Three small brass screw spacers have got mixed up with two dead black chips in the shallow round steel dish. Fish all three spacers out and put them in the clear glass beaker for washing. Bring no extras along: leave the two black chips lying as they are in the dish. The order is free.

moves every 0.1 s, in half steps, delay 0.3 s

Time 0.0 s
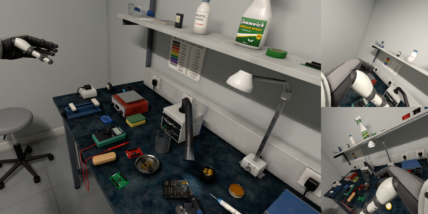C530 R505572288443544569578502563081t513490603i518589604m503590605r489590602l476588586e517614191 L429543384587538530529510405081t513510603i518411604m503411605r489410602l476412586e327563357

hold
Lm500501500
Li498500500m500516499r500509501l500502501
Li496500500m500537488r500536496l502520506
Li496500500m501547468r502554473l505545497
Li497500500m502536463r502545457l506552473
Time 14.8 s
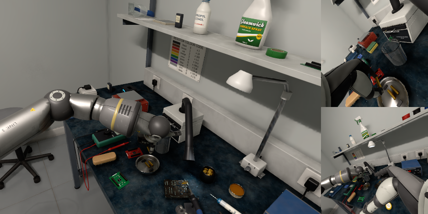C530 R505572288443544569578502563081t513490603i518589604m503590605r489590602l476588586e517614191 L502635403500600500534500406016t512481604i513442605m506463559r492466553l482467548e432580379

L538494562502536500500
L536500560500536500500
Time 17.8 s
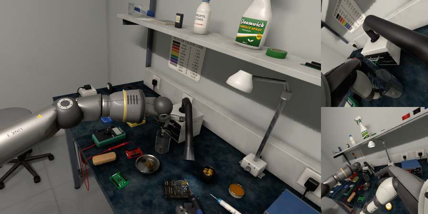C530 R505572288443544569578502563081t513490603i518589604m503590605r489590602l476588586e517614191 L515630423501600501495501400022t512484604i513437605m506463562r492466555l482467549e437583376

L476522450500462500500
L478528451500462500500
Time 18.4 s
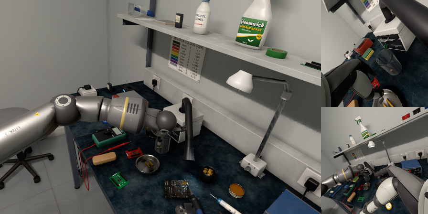C530 R505572288443544569578502563081t513490603i518589604m503590605r489590602l476588586e517614191 L508637407500600501537501407022t512485604i513437605m506463562r492466555l482467549e438582375

L493532483500478500500
L496526491500484502500
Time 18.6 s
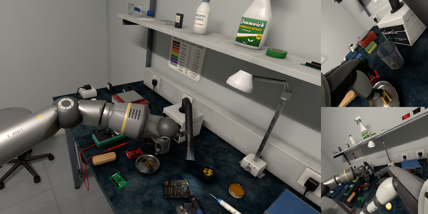C530 R505572288443544569578502563081t513490603i518589604m503590605r489590602l476588586e517614191 L506641403500600501548501412022t512485604i513437605m506463562r492466555l482467549e439585374

L497520494500490500500
L497514496500494500500
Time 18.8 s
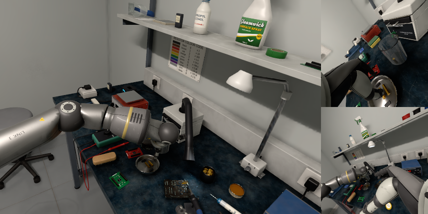C530 R505572288443544569578502563081t513490603i518589604m503590605r489590602l476588586e517614191 L505645401500600501556501417022t512485604i513437605m506463562r492466555l482467549e440587373

L500508498
L500504500
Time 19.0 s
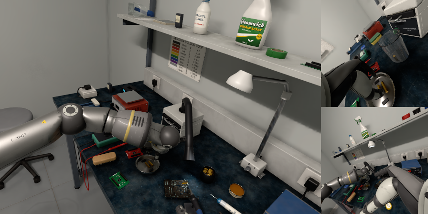C530 R506572288443544569578502563081t513490603i518589604m503590605r489590602l476588586e517614191 L505647401500600501559501420022t512485604i513437605m506463562r492466555l482467549e441588373

L500502500
hold
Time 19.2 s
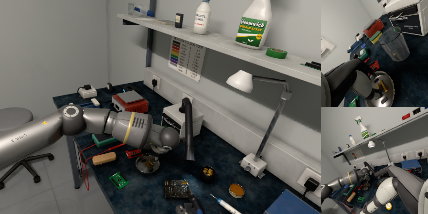C530 R505572288443544569578502563081t513490603i518589604m503590605r489590602l476588586e517614191 L505648400500600501561501420022t512485604i513437605m506463562r492466555l482467549e442589372

hold
hold
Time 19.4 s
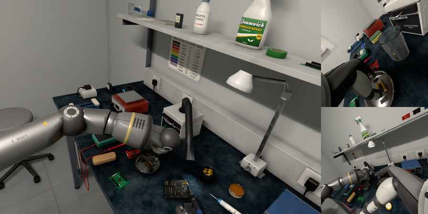C530 R505572288443544569578502563081t513490603i518589604m503590605r489590602l476588586e517614191 L505648400499600501560501420022t512485604i513437605m506463562r492466555l482467549e442589373

L500508500
L500516500
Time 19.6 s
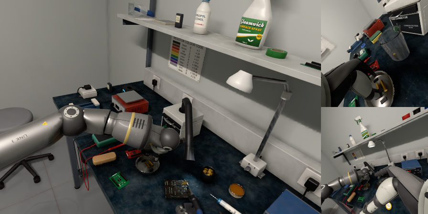C530 R505572288443544569578502563081t513490603i518589604m503590605r489590602l476588586e517614191 L505648400499600501560501420022t512485604i513437605m506463562r492466555l482467549e442589373

L500520500500498500500
L500520500
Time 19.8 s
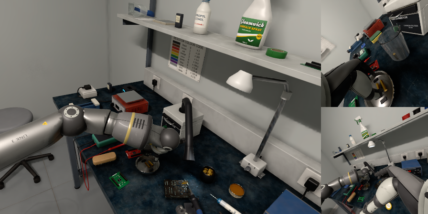C530 R505572288443544569578502563081t513490603i518589604m503590605r489590602l476588586e517614191 L505649400499600501560501420022t512485604i513437605m506463562r492466555l482467549e442589373

L500518500
L500516500
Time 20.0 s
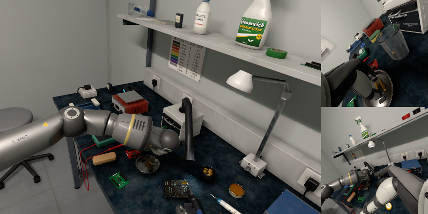C530 R505572288443544569578502563081t513490603i518589604m503590605r489590602l476588586e517614191 L505651400499600501561501421022t512485604i513437605m506463562r492466555l482467549e442590372

L500510500
L500506500t500498500i500502500l500501501
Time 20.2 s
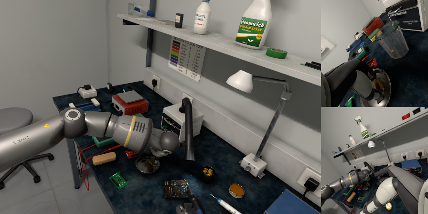C530 R505572288443544569578502563081t513490603i518589604m503590605r489590602l476588586e517614191 L505652400499600501561501421022t512485604i513437605m506463562r492466555l482467549e442591372

L500504500t500495500i500505500
L500504500i500505500
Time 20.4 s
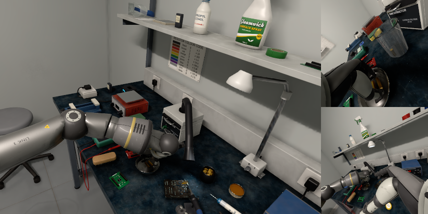C530 R505572288443544569578502563081t513490603i518589604m503590605r489590602l476588586e517614191 L505654400499600501561501421022t512485604i513437605m506463562r492466555l482467549e442592372

Lt500495500i500505500
Lt500495500i500506500
